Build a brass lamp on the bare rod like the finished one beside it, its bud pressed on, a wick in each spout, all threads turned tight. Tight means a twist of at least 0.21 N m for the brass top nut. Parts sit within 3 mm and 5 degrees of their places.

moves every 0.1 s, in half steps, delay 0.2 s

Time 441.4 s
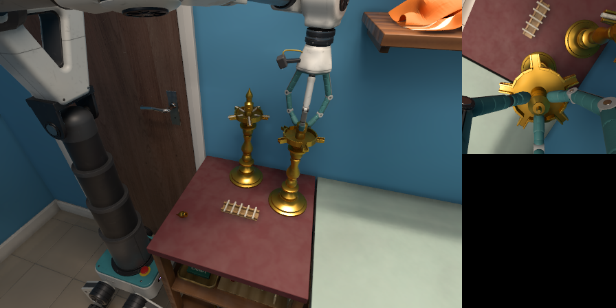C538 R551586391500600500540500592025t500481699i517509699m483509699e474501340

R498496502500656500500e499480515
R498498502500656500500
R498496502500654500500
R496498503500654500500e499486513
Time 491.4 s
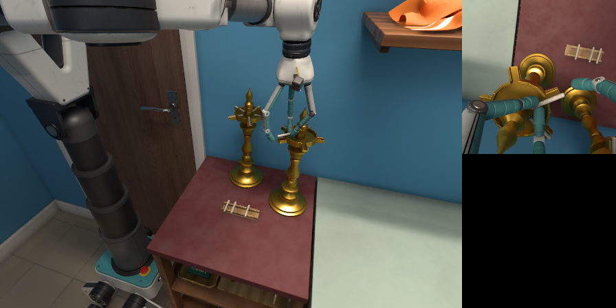C538 R542591387509600503420505560035t500493700i548528699m492505701e470506321

R499504504
hold
hold
Rt500498499m496502500
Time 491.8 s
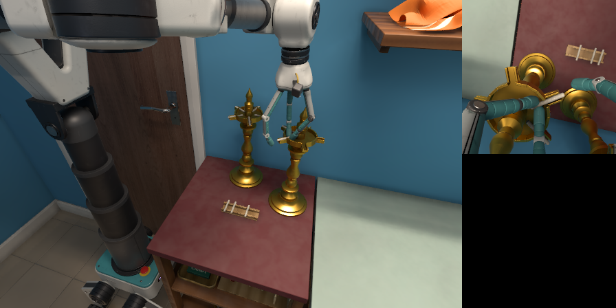C538 R542593387509600504419505559035t500493700i548528699m492505701e470508321

Rm497502500
Rt500498499
Rt500497499m497501500
Rt500495500m497501501
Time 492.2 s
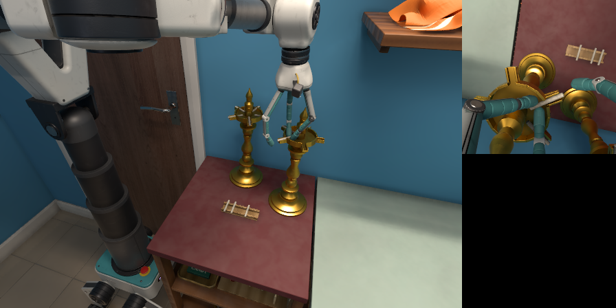C538 R542593387509600504419505559038t500491699i548528699m491506700e470508321

Rt500496501
R498498502m500500501
Rm502499501
Rm503499500
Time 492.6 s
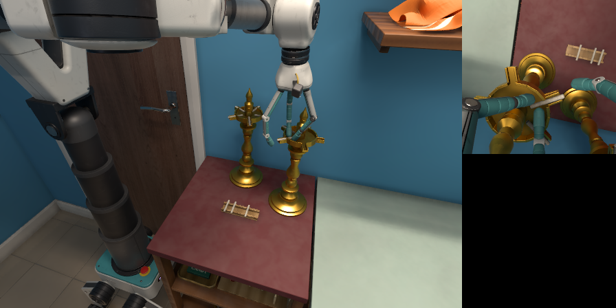C538 R542593387509600504419505559042t500487699i548528699m489506700e470508321

Rm503499500
Rm502500500
Rm500501501
Rm498502501
Rm497502501
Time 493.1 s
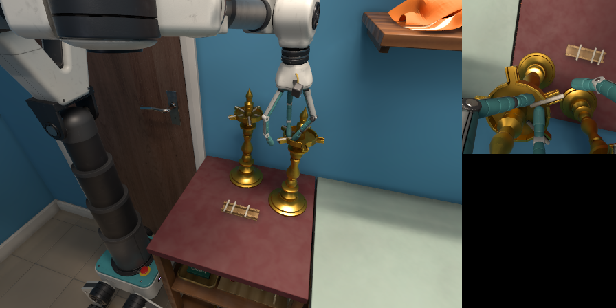C538 R542593388509600504419505559040t500486700i548528699m492505701e470508321

R498498502m496503500
R498488502
R499476504
R499464504m499500500
R494460501498498498500m501499499
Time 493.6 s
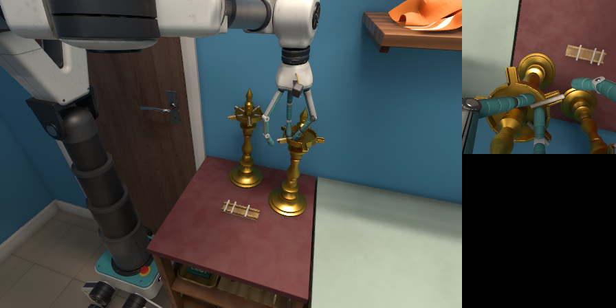C538 R542593387509600504419505559042t500486700i548528699m489507701e470508321

R477468487498488500500
R455484473496476503500m501499499
R429510456495462505500
R414540449495452505500e470510425
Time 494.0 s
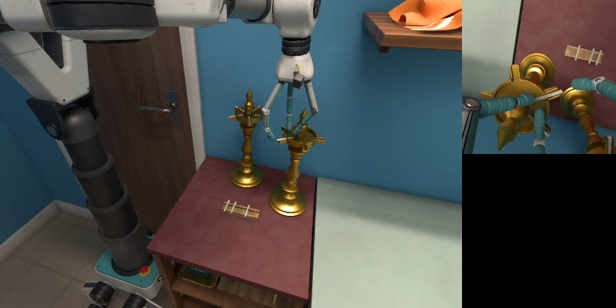C538 R542588387509600503418505558042t500486700i548528699m489507700e470505320

R411582455495446505500e473534432
R420622470495446505500
R434652489495448505500
R451668502497452505500e498584502
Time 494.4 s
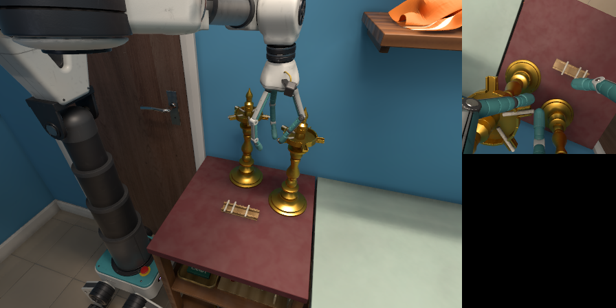C538 R530592380506600502408505538042t500486700i548528699m489507700e466506309

R462674514497454505500
R468678521496452503500
R472676524496452503500
R474672524498452502500
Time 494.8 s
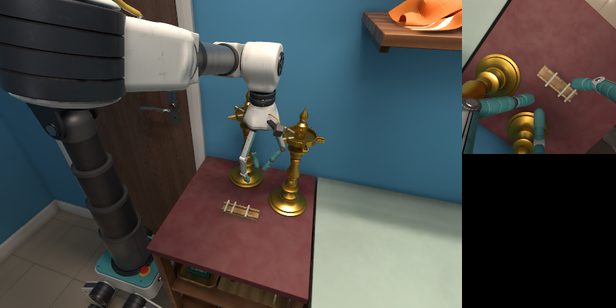C538 R521617378503600502401503512042t500486700i548528699m489507700e465518308

R481648518498462502500e500582547
R486618513500472500500
R493572508
hold
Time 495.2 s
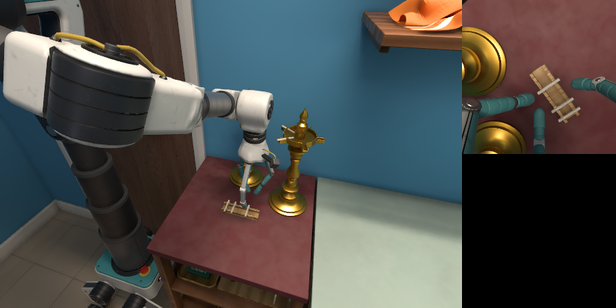C538 R517644381500600501401500486042t500486700i548528699m489507700e465534315

hold
R498502502
hold
hold
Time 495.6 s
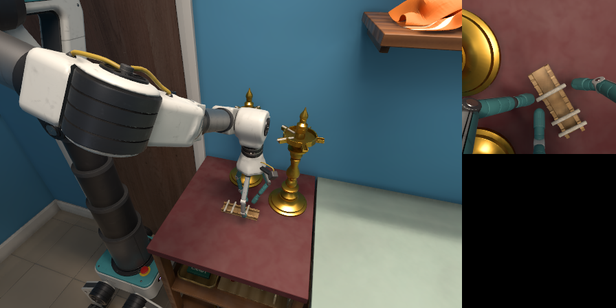C538 R517653382500600501402501480042t500486700i548528699m489507700e465538318

R498516502498500500500
R499530504498498500500
R501530514
R505518523
